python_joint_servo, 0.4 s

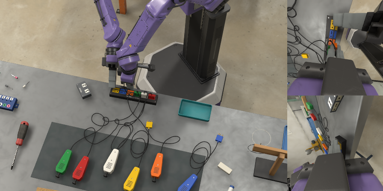R joints 62 5 90 81 16 37 -55, 529 221 41, 49 71 -51, -29 -42 -86, 0. L joints 142 7 0 111 -1 -37 -30, 468 273 67, -1 0 -100, -69 -72 1, 9. Torso joints 770. Camera 907 1184 1755, -24 -43 -87, -86 51 -2
right.servo_j([1.088, 0.088, 1.570, 1.407, 0.274, 0.642, -0.952])
right.gripper.move(0.000)
left.servo_j([2.486, 0.127, -0.006, 1.934, -0.009, -0.653, -0.528])
left.gripper.move(0.009)
torso.move(0.770)

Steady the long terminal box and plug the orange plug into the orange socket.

right.servo_j([1.072, 0.078, 1.566, 1.382, 0.263, 0.621, -0.943])
left.servo_j([2.428, 0.153, -0.019, 1.871, -0.020, -0.655, -0.550])
left.gripper.move(0.000)
